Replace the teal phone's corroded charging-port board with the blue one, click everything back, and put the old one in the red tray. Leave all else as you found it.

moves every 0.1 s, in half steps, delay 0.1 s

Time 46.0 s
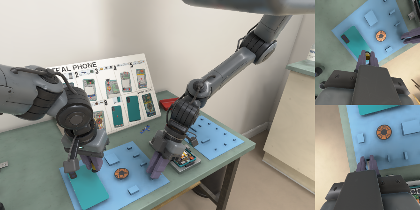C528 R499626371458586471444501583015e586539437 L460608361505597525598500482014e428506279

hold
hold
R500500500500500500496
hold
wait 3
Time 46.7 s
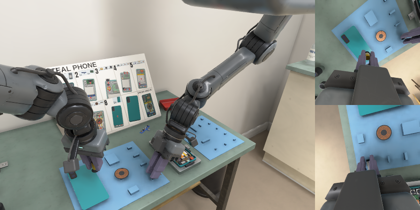C528 R499626371458586471444501583011e586539437 L460608361505597525598500482014e428506279

R500500500500500500497
hold
hold
hold
R500500500500500500497
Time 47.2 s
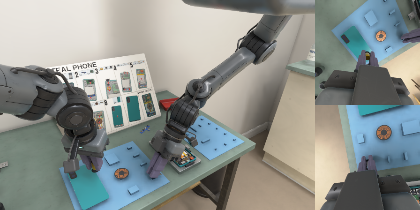C528 R499626371458586471444501583008e586539437 L460608361505597525598500482014e428506279

hold
R500496500
R499496498500500497500
R496496498505500494500
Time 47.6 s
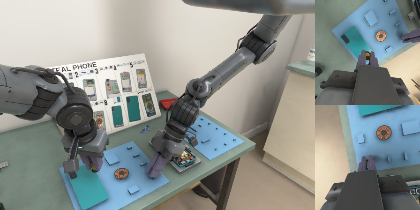C528 R499626371459587471444501583008e585539437 L460608361505597525598500482014e428506279

R495498496511500485500
R495504494515500477500
R493506493518498474500
R493506493520498473500
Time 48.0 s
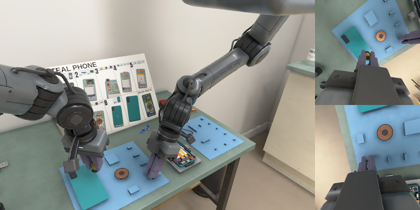C528 R498626370470593479444501583008e580541434 L460608361505597525598500482014e428506279

R494504495520498473500
R494504495518498474500e438508441
R495504496514500478500e446504450
R496504495509500486500
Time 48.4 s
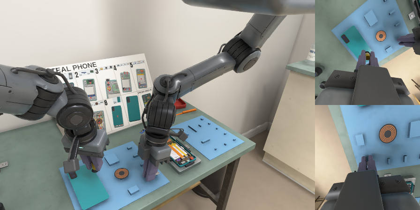C528 R496627369490599493443500582008e565543420 L460608360505597525598500482014e428506279

hold
R502502499502500496500
hold
hold
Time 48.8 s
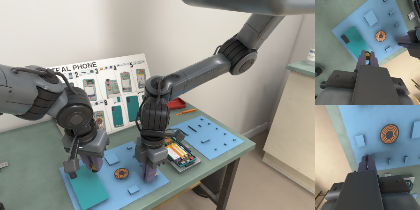C528 R496628369494600495443501582008e562543418 L460608361505597525598500482014e428506279

hold
hold
hold
R500502500
R501504502
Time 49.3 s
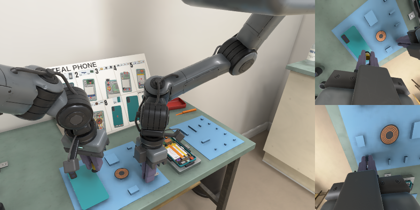C528 R496628369494600495443501582008e562543417 L460608361505597525598500482014e428506279

R500506503
hold
R500502500
hold
hold
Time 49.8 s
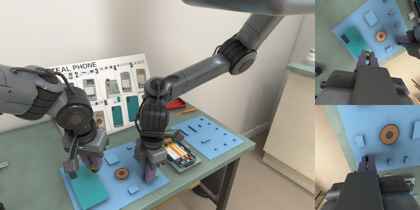C528 R496629369494600495443500582008e562543418 L460608361505597525598500482014e428506279

hold
R500500500500500500509
hold
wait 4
R501494502
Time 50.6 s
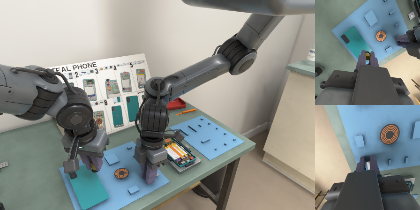C528 R496629369494600495443500582017e562543418 L460608361505597525598500482014e428506279

R501484504
R507472517500500503500
R515462538498500504500
R526466563496500505500
